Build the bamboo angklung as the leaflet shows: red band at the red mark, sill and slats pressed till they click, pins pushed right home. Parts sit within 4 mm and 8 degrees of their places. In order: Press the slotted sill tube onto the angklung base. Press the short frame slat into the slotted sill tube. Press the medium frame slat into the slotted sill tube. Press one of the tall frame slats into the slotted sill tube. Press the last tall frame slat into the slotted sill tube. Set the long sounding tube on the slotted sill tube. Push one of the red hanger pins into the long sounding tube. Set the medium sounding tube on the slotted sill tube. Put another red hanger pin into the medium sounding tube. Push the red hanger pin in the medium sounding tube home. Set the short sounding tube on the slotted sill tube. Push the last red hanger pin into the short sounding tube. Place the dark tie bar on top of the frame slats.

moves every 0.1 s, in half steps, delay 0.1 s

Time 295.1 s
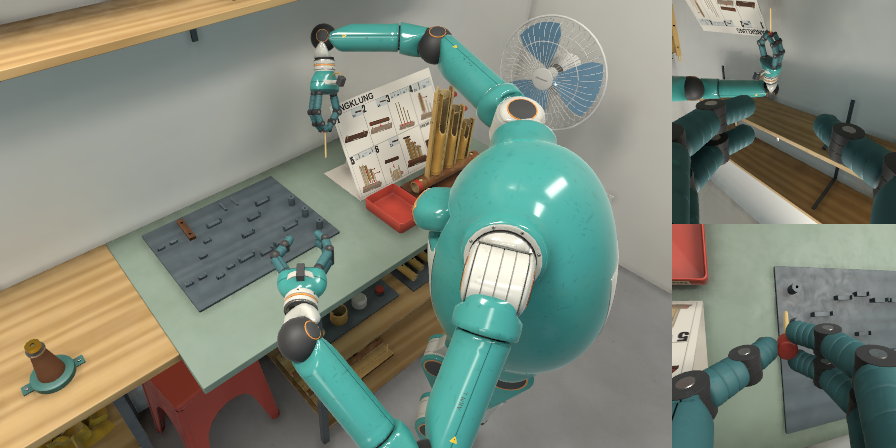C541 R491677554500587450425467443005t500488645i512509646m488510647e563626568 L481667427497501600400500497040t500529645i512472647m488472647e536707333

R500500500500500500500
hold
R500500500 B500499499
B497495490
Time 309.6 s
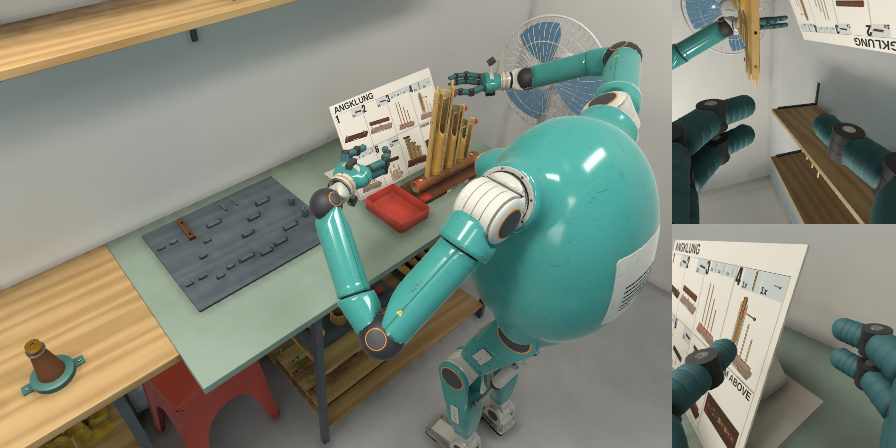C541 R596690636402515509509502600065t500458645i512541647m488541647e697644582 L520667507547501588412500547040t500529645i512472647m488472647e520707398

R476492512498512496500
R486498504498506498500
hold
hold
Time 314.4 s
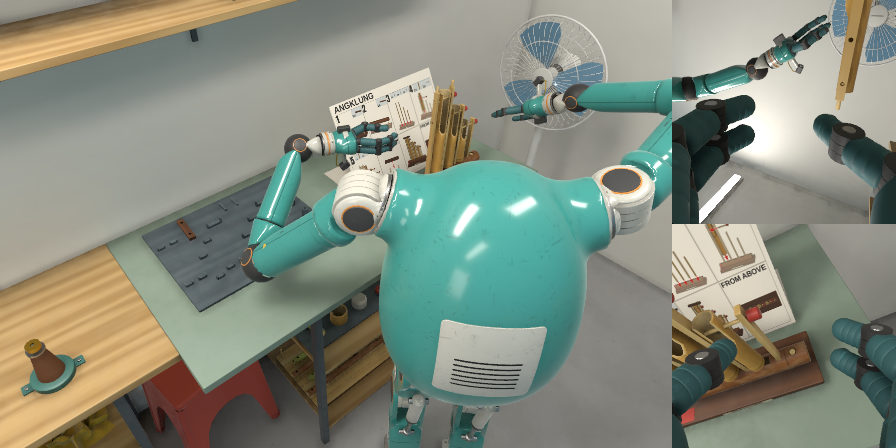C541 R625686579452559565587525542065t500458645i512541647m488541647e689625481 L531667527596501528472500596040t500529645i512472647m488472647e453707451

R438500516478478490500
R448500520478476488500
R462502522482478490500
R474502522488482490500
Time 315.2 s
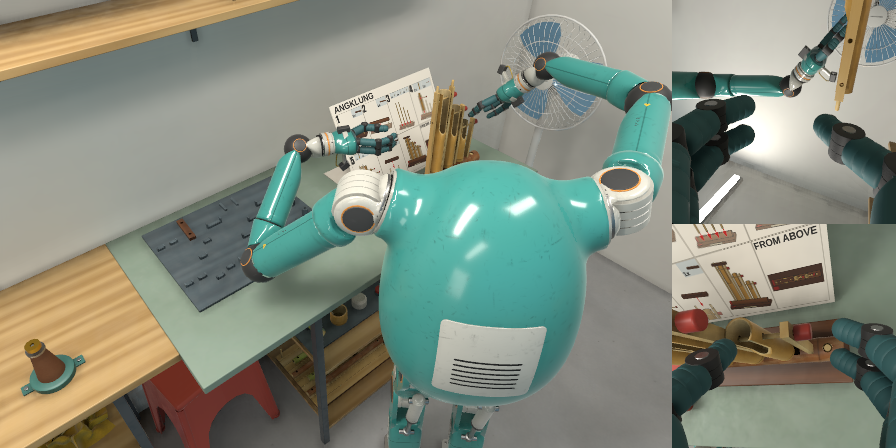C541 R609687586448578534577526559065t500458645i512541647m488541647e671634498 L530667527596501528472500596040t500529645i512472647m488472647e453707451

hold
hold
R498510502
R494520504500500498500
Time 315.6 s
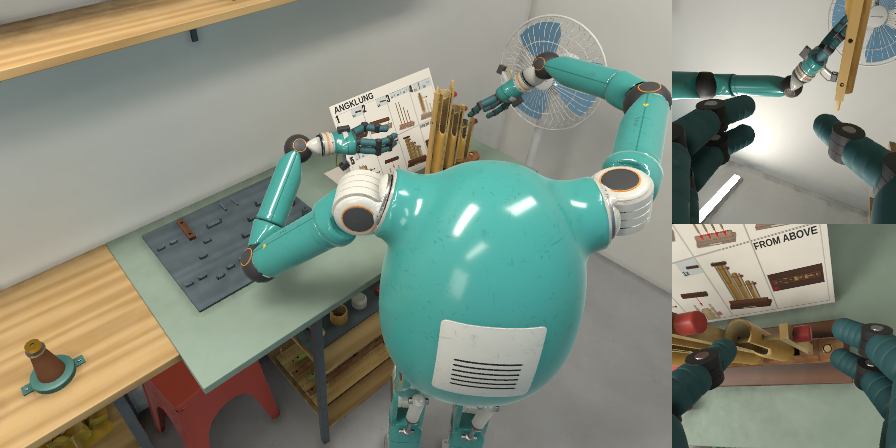C541 R609688586448578534577526559065t500458645i512541647m488541647e670634499 L530667527596501528472500596040t500529645i512472647m488472647e453707451

R490526506
R488522508
R488520510e484504510
R488518508e484504508
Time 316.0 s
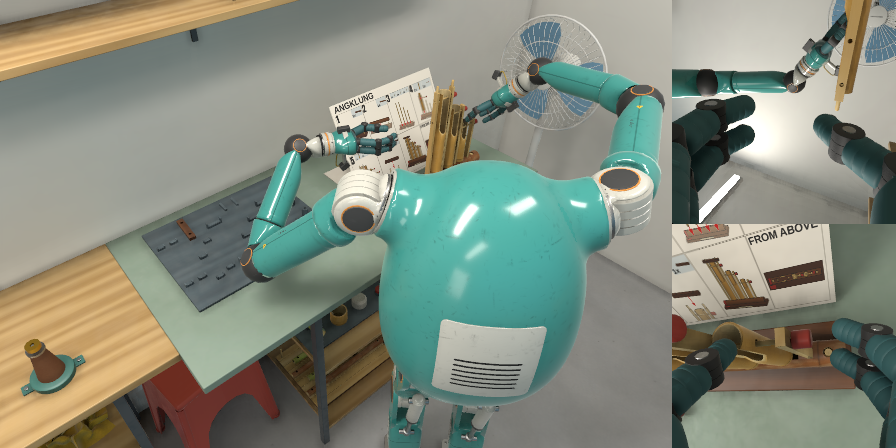C541 R606694588448579534577525559065t500458645i512541647m488541647e667637501 L530667527596501528472500596040t500529645i512472647m488472647e453707451

R492510506e492504504
hold
hold
hold
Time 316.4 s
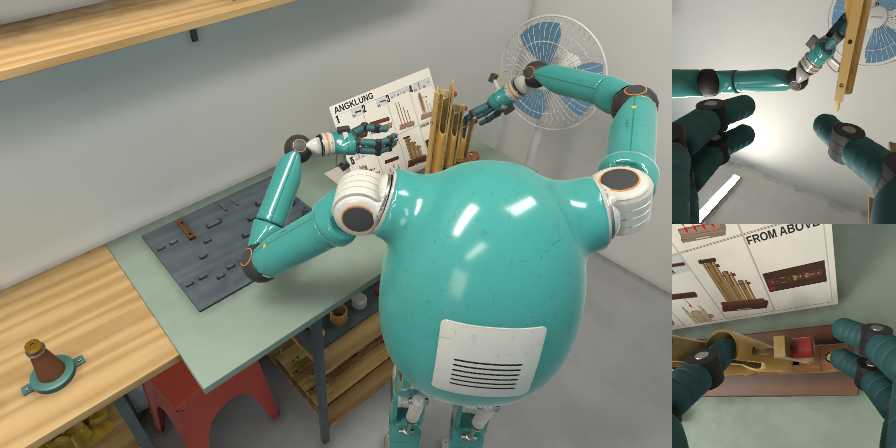C541 R605695588449579534577525559065t500458645i512541647m488541647e666637502 L530667527596501528472500596040t500529645i512472647m488472647e453707451

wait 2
Rt500505500i500495500m500496500
hold
Rm500496500
Rt500504500i500496500m500496500
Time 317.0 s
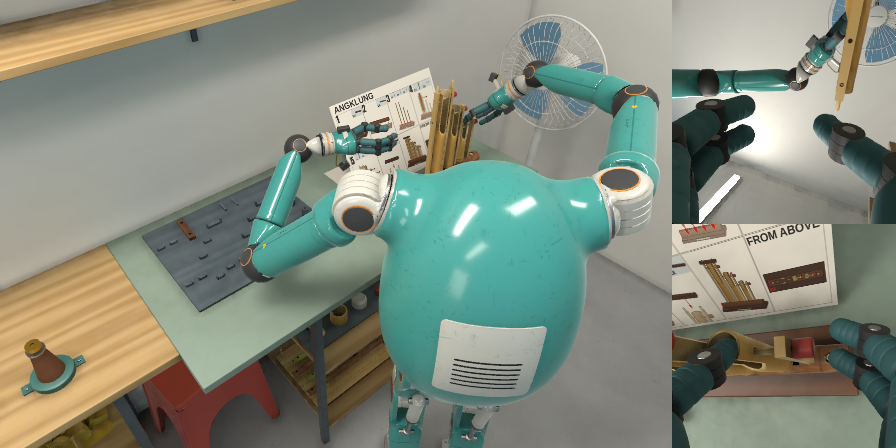C541 R605695588449579534577525559060t500461645i512538647m488538647e666637502 L530667527596501528472500596040t500529645i512472647m488472647e453707451

Rt500504500i500496500m500496500
Rt500504500i500496500m500496500
Rt500504500i500496500m500496500
Rt500504500
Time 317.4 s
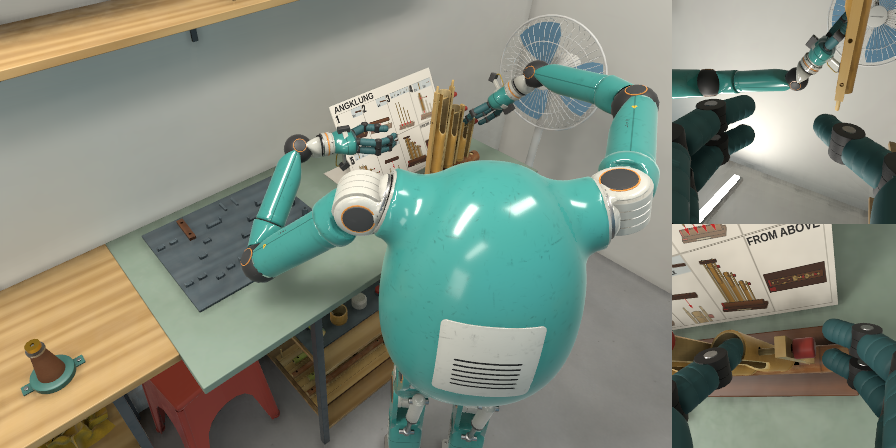C541 R605695588449579534577525559051t500466645i512533647m488534647e666637502 L530667527596501528472500596040t500529645i512472647m488472647e453707451

hold
Rt500503500
Rt500503500m500499500
Rt500503500
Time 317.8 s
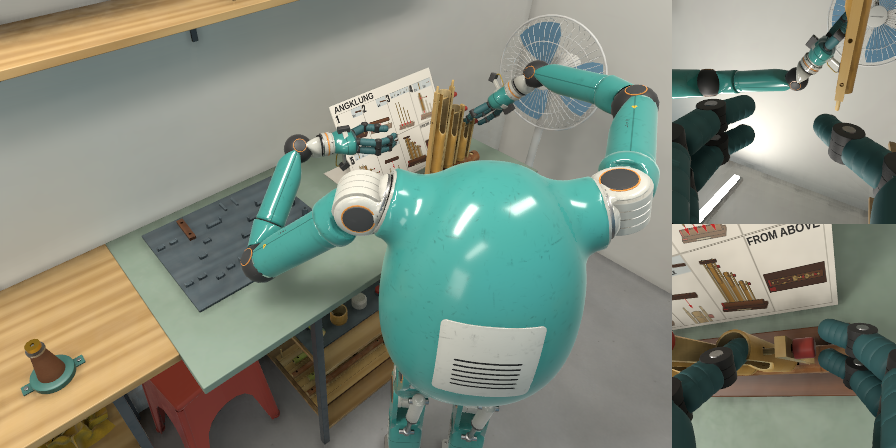C541 R605695588449579534577525559045t500469645i512531647m488532647e666637502 L530667527596501528472500596040t500529645i512472647m488472647e453707451

Rt500503500
hold
hold
hold
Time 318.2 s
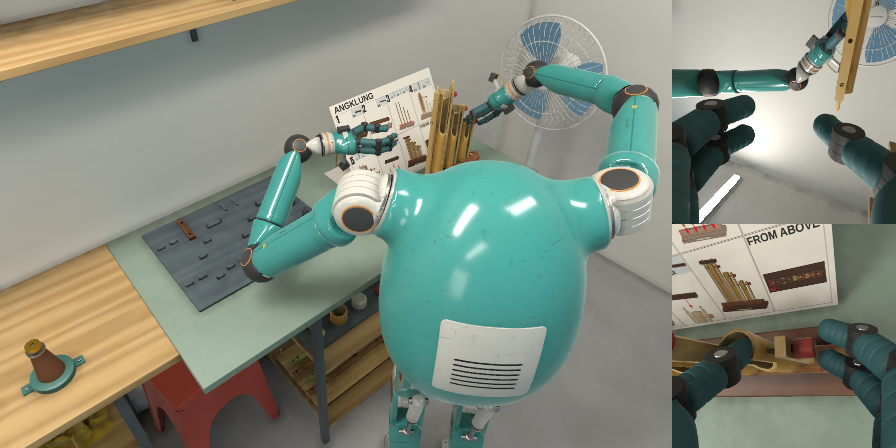C541 R605695588449579534577525559042t500472645i512531647m488531647e666637502 L530667527596501528472500596040t500529645i512472647m488472647e453707451

Ri500496500m500497500
hold
Rm500497500
Ri500497500m500497500
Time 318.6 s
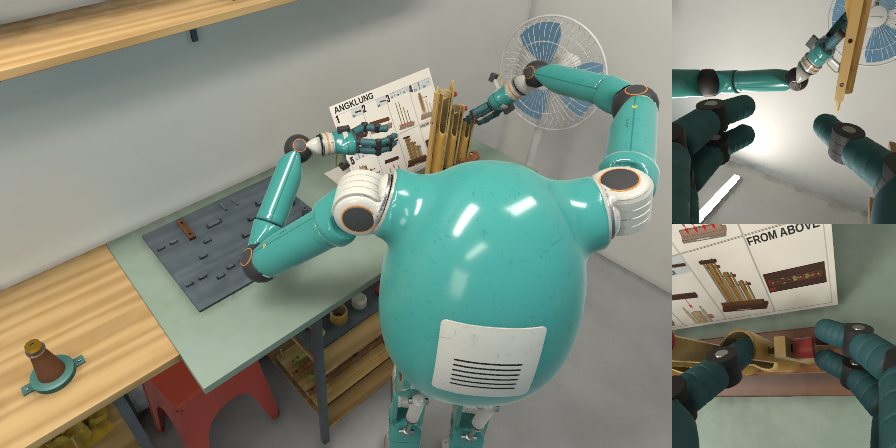C541 R605695588449579534577525559039t500473645i512528647m488529647e666637502 L530667527596501528472500596040t500529645i512472647m488472647e453707451

Rm500497500
hold
hold
hold
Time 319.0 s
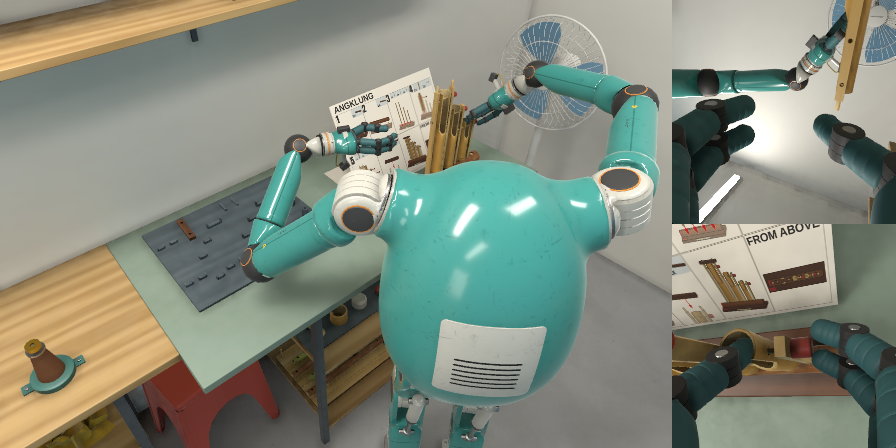C541 R605695588449579534577525559037t500473645i512526647m488527647e666637502 L530667527596501528472500596040t500529645i512472647m488472647e453707451

Rm500498499
Rm500497499
hold
Rm500497500
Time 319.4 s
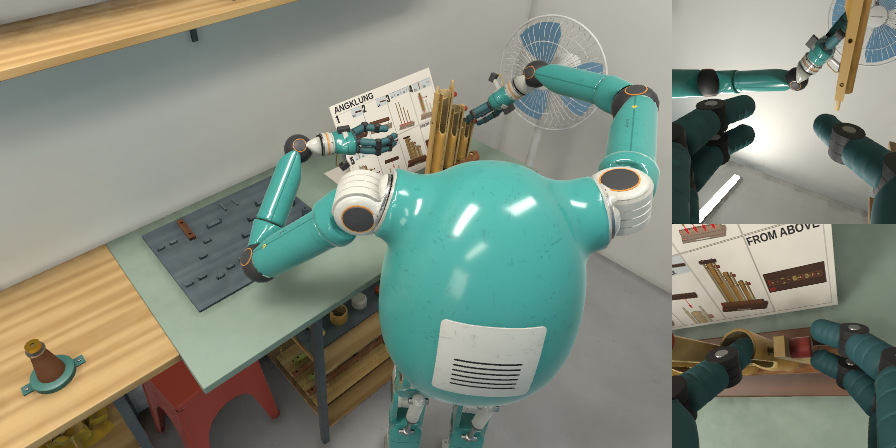C541 R605695588449579534577525559036t500473645i512526647m488526646e666637502 L530667527596501528472500596040t500529645i512472647m488472647e453707451

Rt500496500i500504499m500505500
Rt500495500i500505499m500506500
Ri500505500m500507500
Rt500498500m500503500
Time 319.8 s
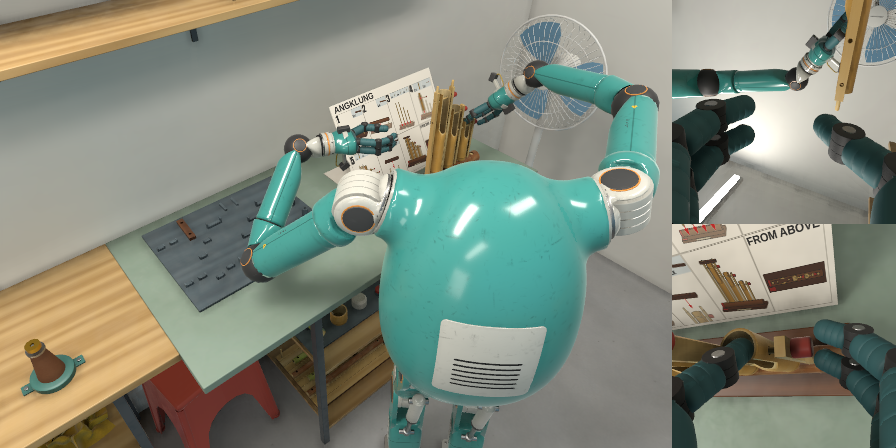C541 R605695588449579534577525559045t500469645i512530646m488531646e666637502 L530667527596501528472500596040t500529645i512472647m488472647e453707451

hold
R500496500m500499500
R500492500
R500486500
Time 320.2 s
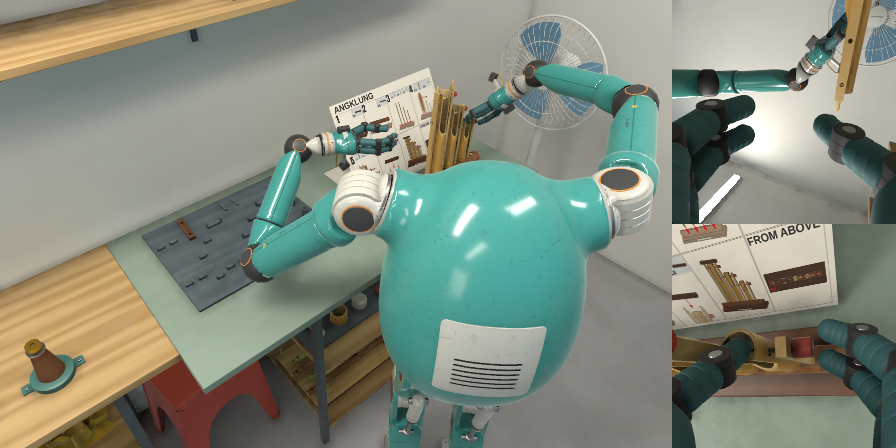C541 R605694588449579534577525559046t500468645i512531647m488532646e666637502 L530667527596501528472500596040t500529645i512472647m488472647e453707451

R502484498
R506482496
R510482494
R512484494
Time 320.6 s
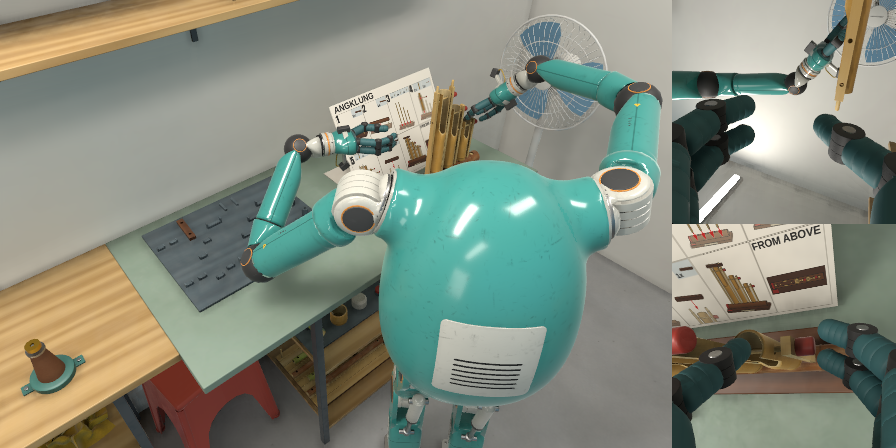C541 R606691588449579534577525559046t500468645i512531647m488531646e667635501 L530667527596501528472500596040t500529645i512472647m488472647e453707451

R510486494
hold
hold
R500500500
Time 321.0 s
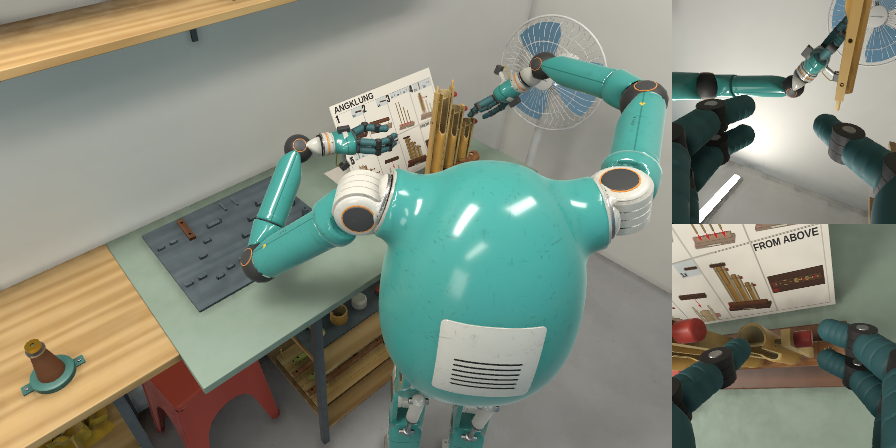C541 R607688587449579534577525559046t500468645i512531647m488531646e669634500 L530667527596501528472500596040t500529645i512472647m488472647e453707451

hold
Li500499500
Lt500507502i500493501m500494501
Lt500518504i500478503m500479503
Lt500535503i500468502m500466502
Lt500539498i500461498m500465499
Lt500530496m500474497
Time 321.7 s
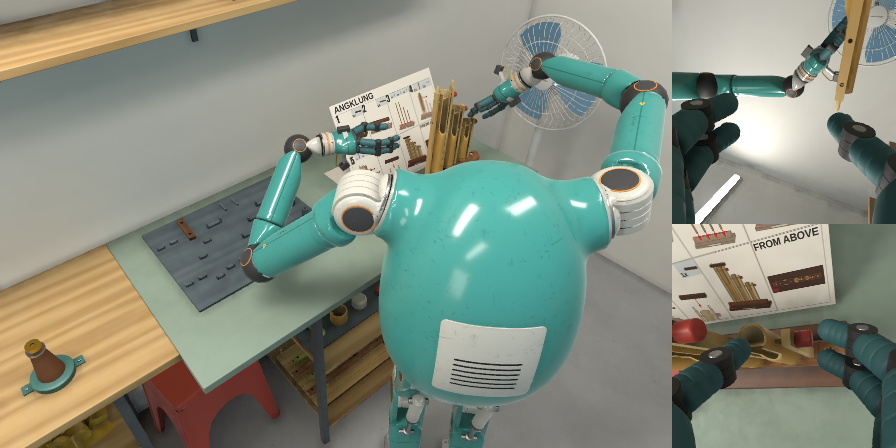C541 R607688587449579534577525559046t500468645i512531647m488531646e669634500 L530667527596501528472500596074t500546649i512454650m488454650e453707451

Li500483497m500484497
hold
Lm500496499
R500502498 L498502500t500496500i500504500m500503499
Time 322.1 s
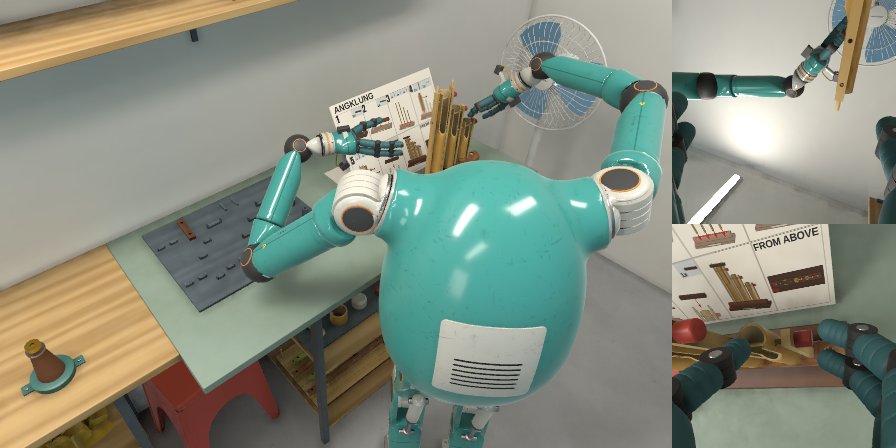C541 R607688587449579534577525559046t500468645i512531647m488531646e669634500 L530667527596501528472500596126t500575646i512426647m488427647e453707451

R500504490506502502500 L484506500494498502500t500488500i500512500m500512500
R500504478512504504500 L466512498488494504500t500488500
R500500464518506508500 L450518496482490506500t500490499i500510499m500511499
R500492456524506510500 L438522496478488506500t500493499i500510499m500510499
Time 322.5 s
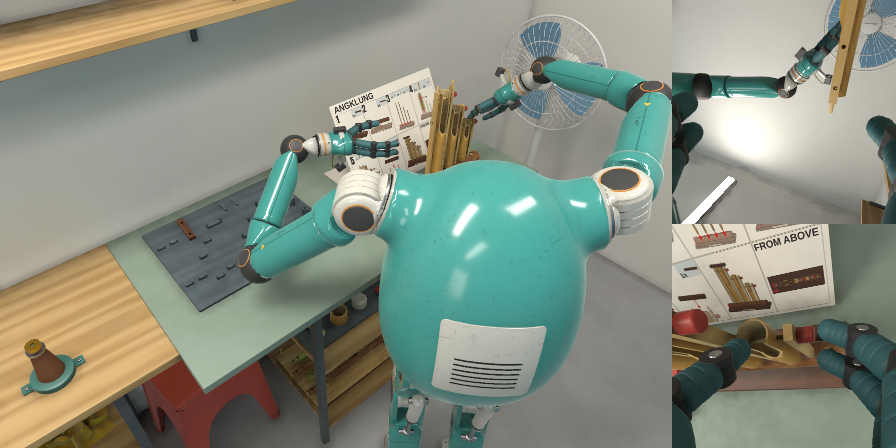C541 R607689585448576538578523559046t500468645i512531647m488531646e673633497 L527669527595503530470504595112t500565646i512436647m488436647e452706448

R500478452530504510500 L426528496474484508500t500494500i500511500m500511500
R500460452534502510500 L418532496472482510500t500494500i500512500m500512500e466460446
R504446456532500510500e534448448 L420530496474482510500t500494500i500513499m500512498
R506436460532498512500e528448448 L426530494474482510500t500493500i500512495m500512494
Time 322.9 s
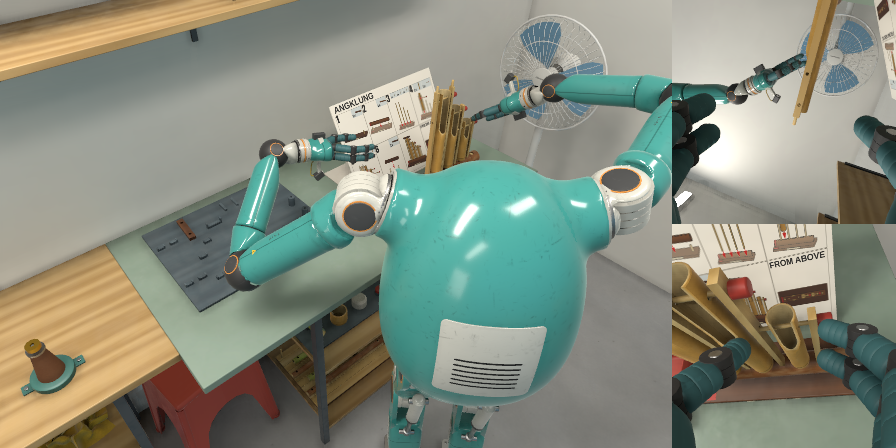C541 R607682574444560558578515561046t500468645i512531647m488531646e686623484 L508676526590517540457521588089t500557646i512449647m488450647e444697435

R506428462530494514500e538484448 L426530494474480510500t500492500i500512490m500512489
R506422460530492516500e554530446 L422530494472478512500t500491500i500513485m500513486
R510424460532492518500e558554444 L422530494472478512500t500491496i500511488m500511489
R510430458532492520500e552562448 L422530494472478512500t500491493i500511493m500510494
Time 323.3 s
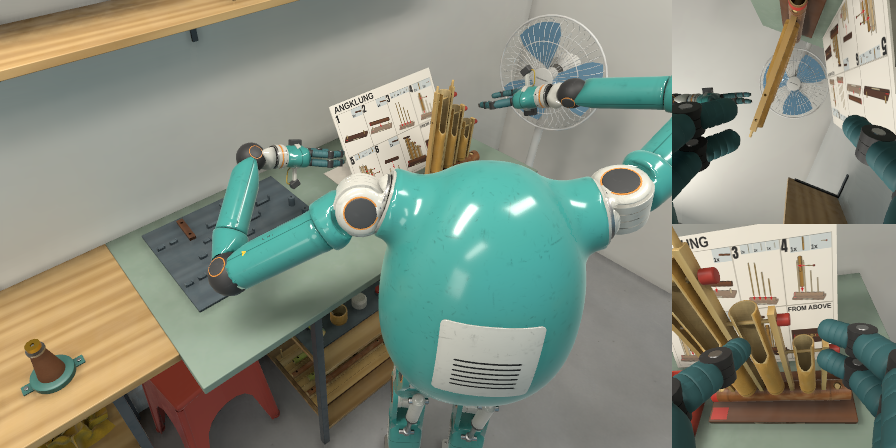C541 R609667567437541566575509565046t500468645i512531647m488531646e693623475 L493682525582531548444533576067t500549646i512464637m488465637e440691427

R504440456530488520500 L420530494472478512500t500491489i500509498m500508498
R496456452528484518500 L420532494472478514500t500488487i500505500
R490460448528478516500 L422526494474476514500t500489490i500504500
R488474444522472514500 L424528492474476514500t500491494
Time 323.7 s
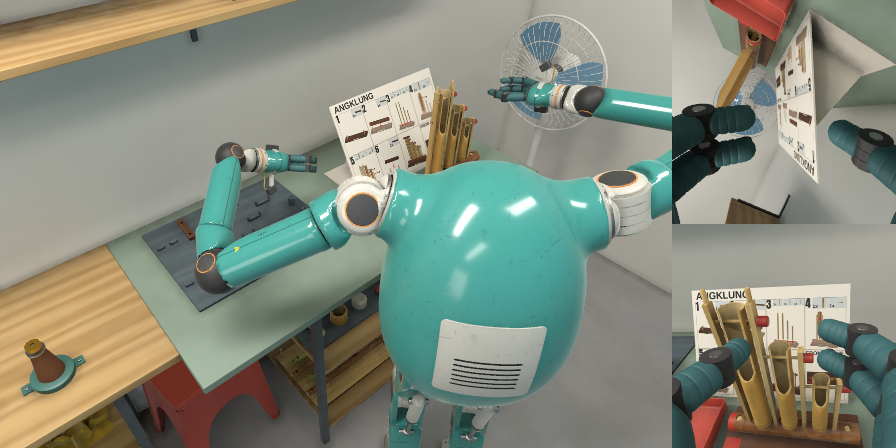C541 R608652556426514566567502574046t500468645i512531647m488531646e703637463 L473690524568550553427542555041t500534633i512476631m488476631e436680420

R486476440518468510500 L424528494474478512500t500494498i500501500e486454488
R486480436514464506500 L422528494474478512500t500498501e486452494
R492482432508462502500 L422528494472476512500t500499501e488456496
R500486428502464500500 L424530494472476512500t500497500e488456506
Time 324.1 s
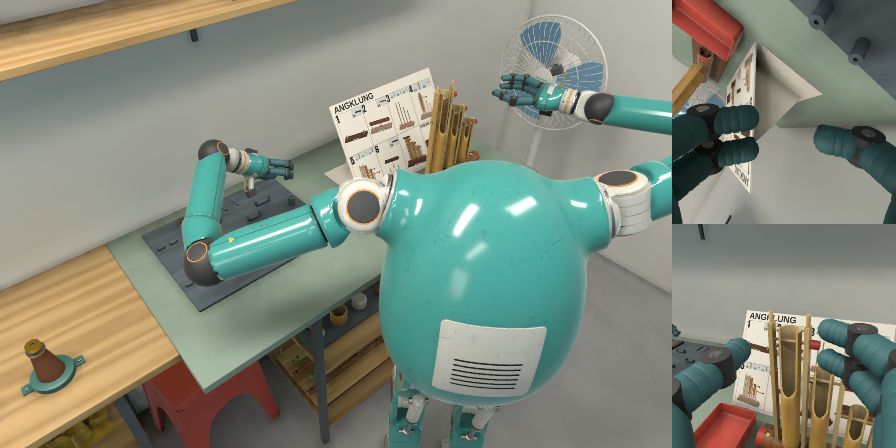C541 R606647544413501549549496587046t500468645i512531647m488531646e704631459 L458695522556564552417543535033t500527629i512477631m488477631e434673419

R506486426498468500500 L424526494474476514500
R512492432494472502500 L424528494474476514500
R514494444494478502500 L422530494474476512500
R512496460496486502500 L424530494474476512500
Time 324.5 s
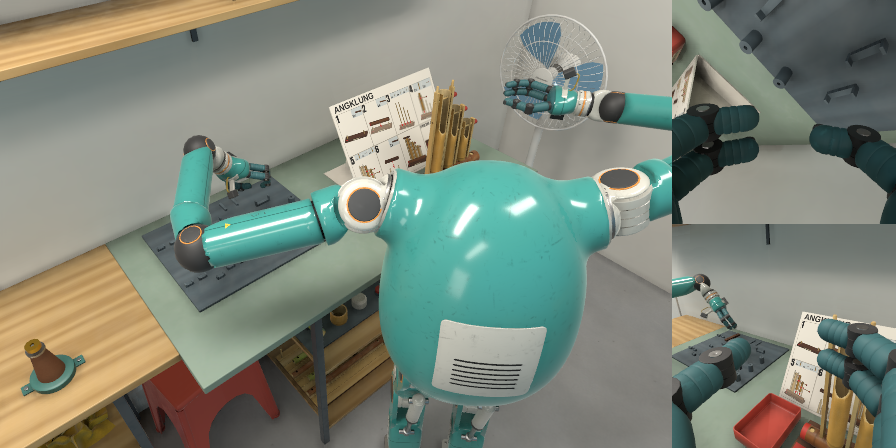C541 R606644527404500527527498596046t500468645i512531647m488531646e705626453 L441702520540579546409540511030t500524629i512477631m488477631e432664420

R506496476498492500500 L424530494472474512500
L424530494472474512500e492456536
R500500500 L424530496474476512500
L424532496474476512500
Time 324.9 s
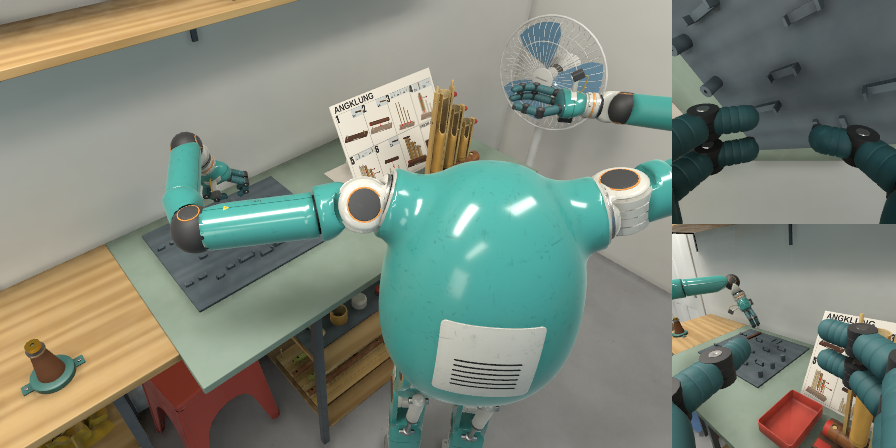C541 R608643521402501521521500598046t500468645i512531647m488531646e706625449 L423709519526590535407532485030t500524629i512477631m488477631e430656427

L426534496474474512500
L426534494476474512500
L428534494476474512500
L430532494476474512500
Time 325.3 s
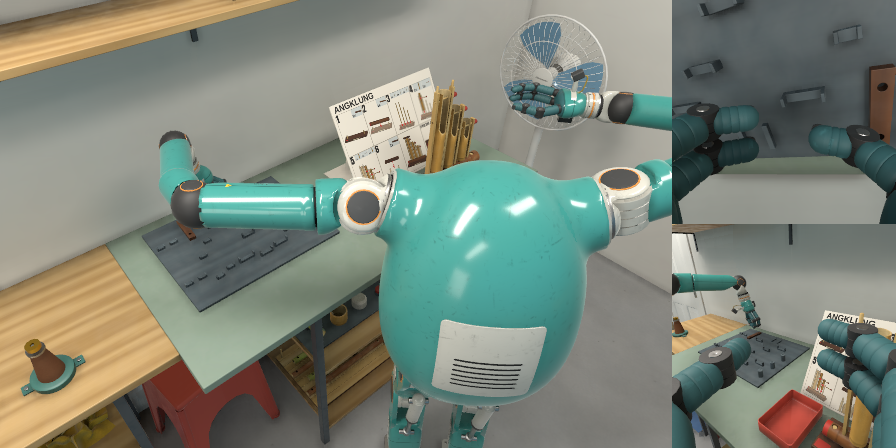C541 R608643521402501521521500598046t500468645i512531647m488531646e706625449 L406717517513597520409520463030t500524629i512477631m488477631e430650438

L436528494480478510500
L446526492482482510500
L460522494486486508500
L472514496490488506500
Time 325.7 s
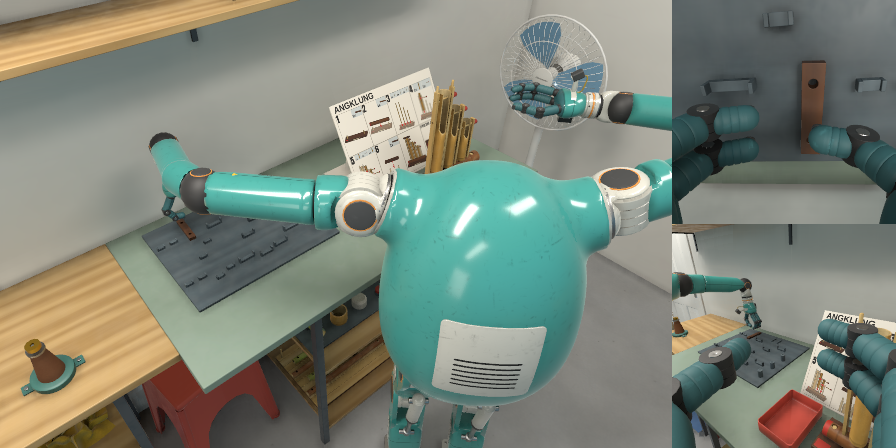C541 R608643521402501521521500598046t500468645i512531647m488531646e706625449 L392723515504600506416506446030t500524629i512477631m488477631e431653450

L484508498
L494504500498498502500
hold
hold
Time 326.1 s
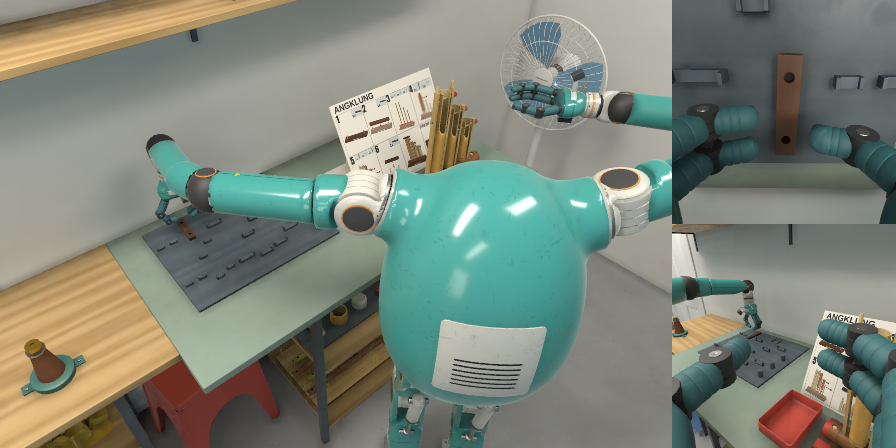C541 R608643521402501521521500598046t500468645i512531647m488531646e706625449 L388725514501600501419502441030t500524629i512477631m488477631e432656454

hold
L498512502
L494524504
L494528504500498500500
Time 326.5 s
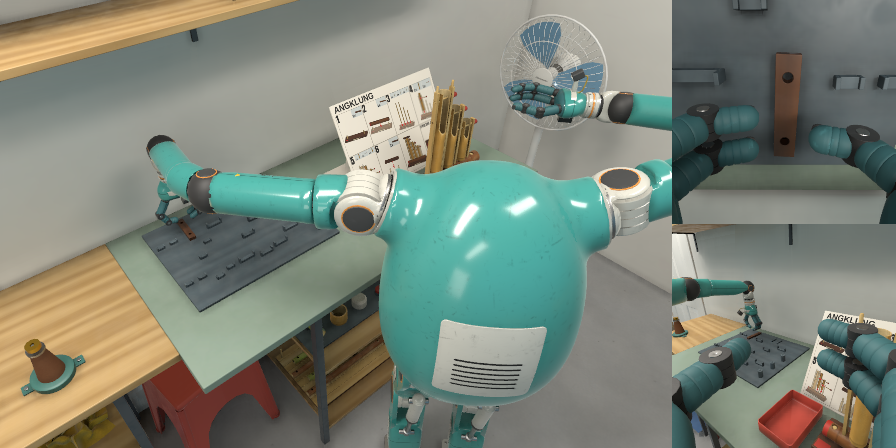C541 R608643521402501521521500598046t500468645i512531647m488531646e706625449 L388727514501600501419501441030t500524629i512477631m488477631e432657455

L494528504
L496528502
L498530502
L498528500
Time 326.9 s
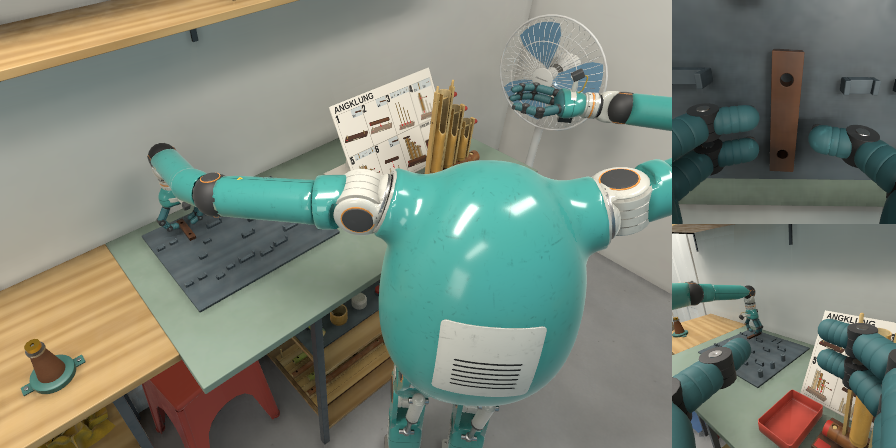C541 R608643521402501521521500598046t500468645i512531647m488531646e706625449 L386733515501600501420501440030t500524629i512477631m488477631e433662458

L502526502
L500514500
hold
hold
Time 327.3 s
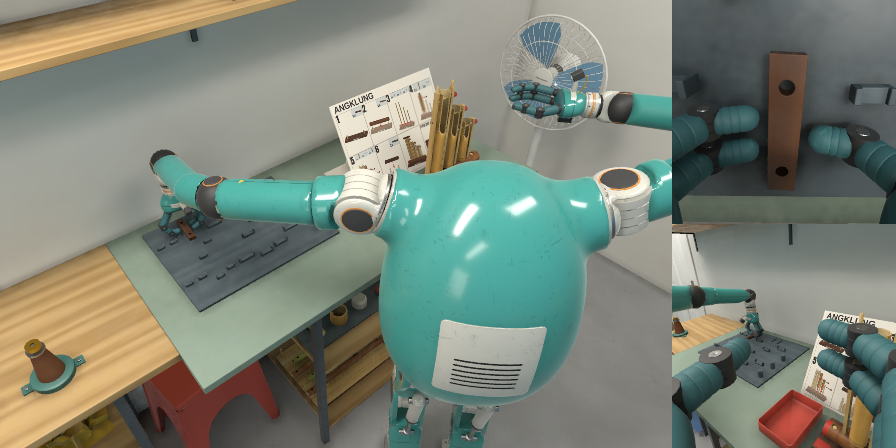C541 R608643521402501521521500598046t500468645i512531647m488531646e706625449 L386737515501600501420501440030t500524629i512477631m488477631e434665459

hold
L500502500
hold
L500504500
hold
L500502500
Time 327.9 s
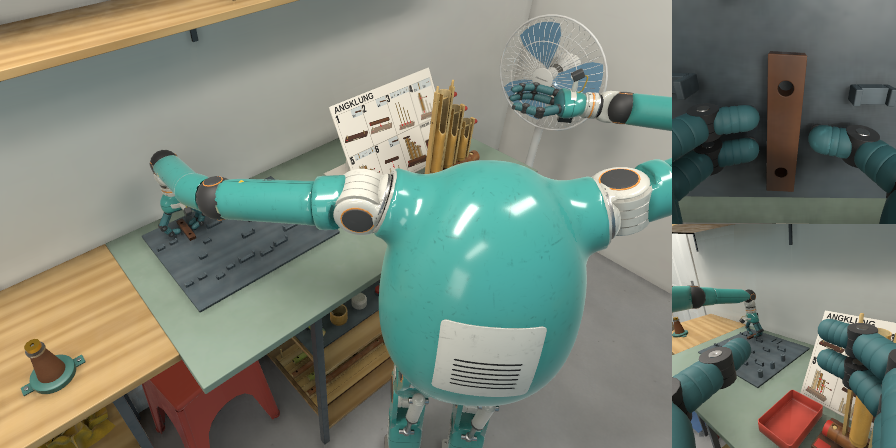C541 R608643521402501521521500598046t500468645i512531647m488531646e706625449 L386738515501600501420501440030t500524629i512477631m488477631e434665459

hold
hold
Lt500496500i500505500m500505500
hold
Lt500496500i500505500m500505500
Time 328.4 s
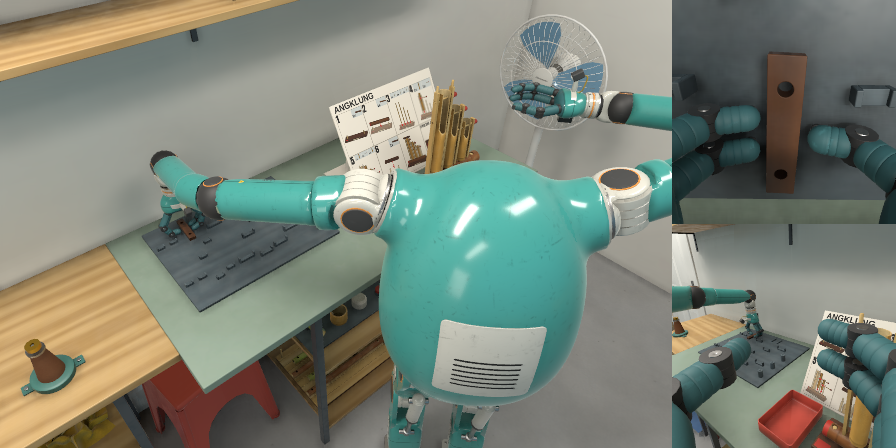C541 R608643521402501521521500598046t500468645i512531647m488531646e706625449 L386738515501600501420501440027t500523629i512479631m488478631e434665459

Lt500497500i500505500m500505500
Lt500497500i500505500m500505500
Li500505500m500505500
Lt500502500i500502500m500505500
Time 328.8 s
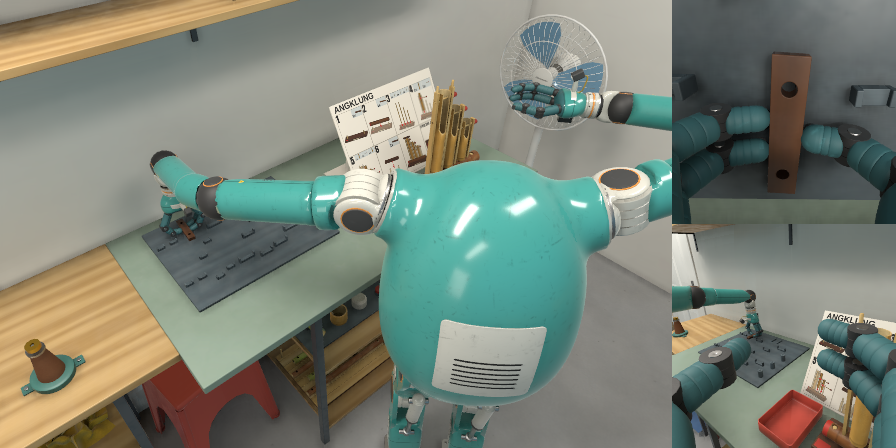C541 R608643521402501521521500598046t500468645i512531647m488531646e706625449 L386738515501600501420501440018t500519630i512484631m488484631e434665459

L500502500t500500499i500501499m500501499
L500504500t500497498i500502498m500501498
hold
L500504500t500495498i500502499m500502499
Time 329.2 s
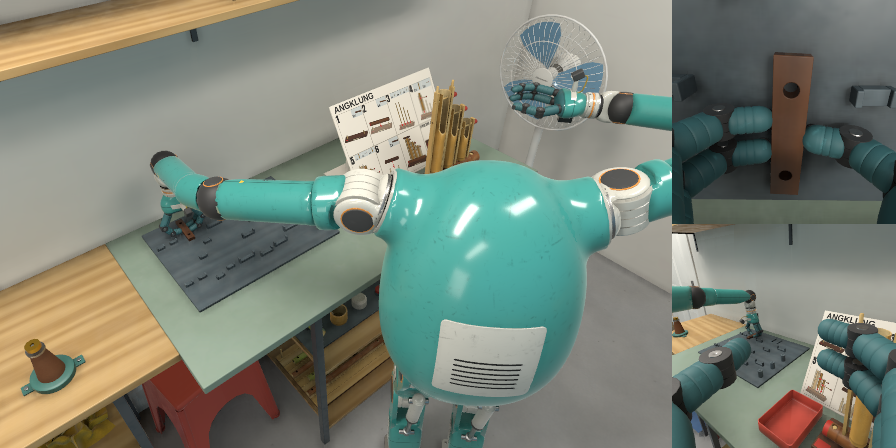C541 R608643521402501521521500598046t500468645i512531647m488531646e706625449 L386738515501600501420501440017t500520629i512485630m488485630e434665459

Lt500496499
L502504500
Li500503500
hold
hold
hold
L500504500
hold
hold
L500502500
hold
L500504500
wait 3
Lt500495498i500504498m500504499
hold
hold
L500488500
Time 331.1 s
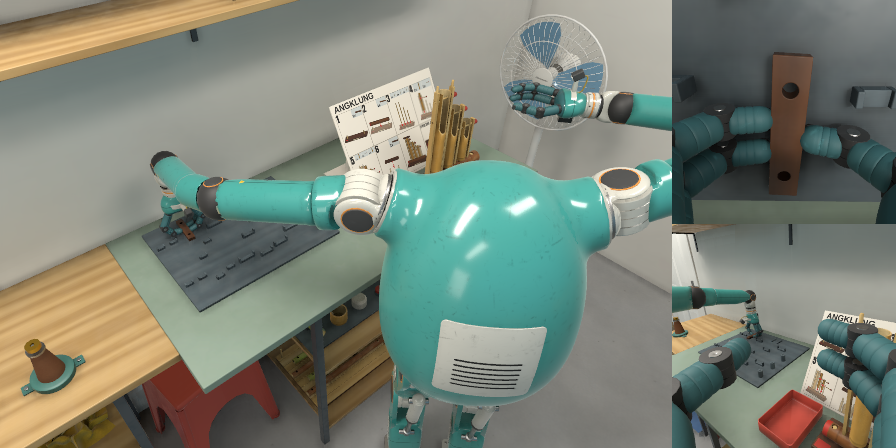C541 R608643521402501521521500598046t500468645i512531647m488531646e706625449 L386738515501600501420501440016t500518629i512486630m488486630e434665459

L502476500
L504470502
L508468502498502500500
L520464504498506498500
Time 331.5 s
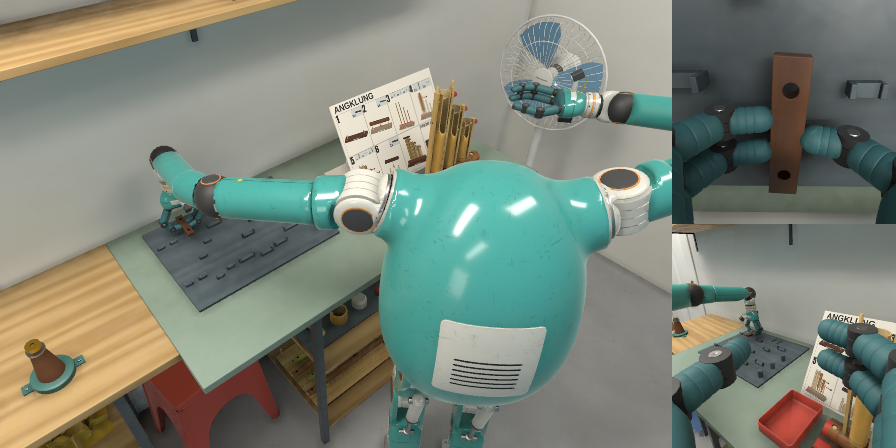C541 R608643521402501521521500598046t500468645i512531647m488531646e706625449 L387733516501600501420501440016t500518629i512486630m488485630e433663458

L534460506496510494500
L550450510496514492500
L566444516496516490500
L578442516498518488500
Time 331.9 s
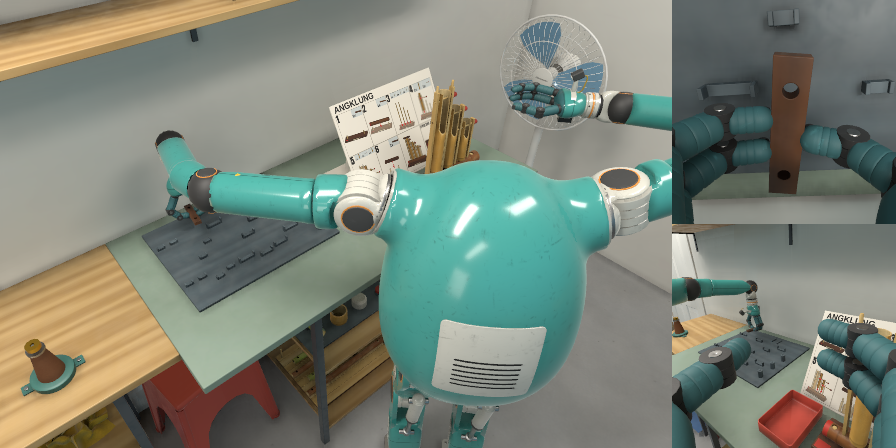C541 R608643521402501521521500598046t500468645i512531647m488531646e706625449 L396724517505600498415503447016t500518629i512486630m488485630e432657455

L586442518500520486500
L592446519502520486500
L596452521502520484500e500470494
L598458521504520484500
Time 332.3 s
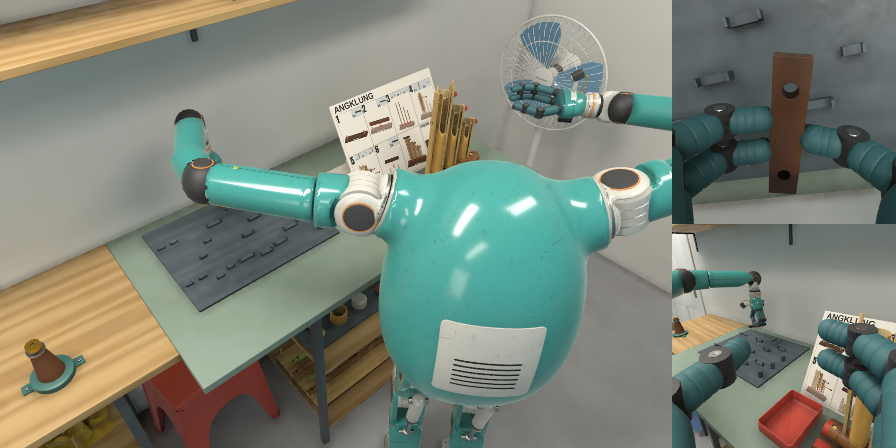C541 R608643521402500521521500598046t500468645i512531647m488531646e706625449 L416711522513599497409511461016t500518629i512486630m488485630e431649452

L598460521506520486500
L600460519508520486500
L600462517508518488500
L600464517508518490500e502490504
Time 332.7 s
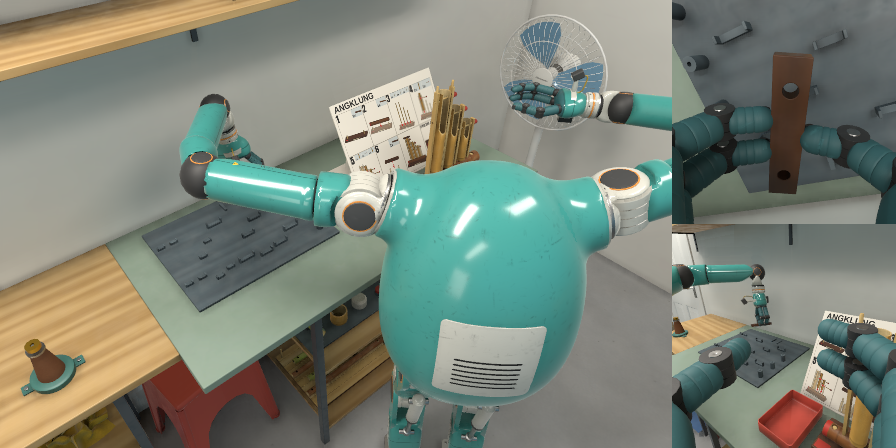C541 R608643521402501521521500598046t500468645i512531647m488531646e706625449 L438703526523597499405522476016t500518629i512486630m488485630e431645452

L600462517508518490500e502486510
L600460517508518492500
L600458515508518496500
L600458515506518498500
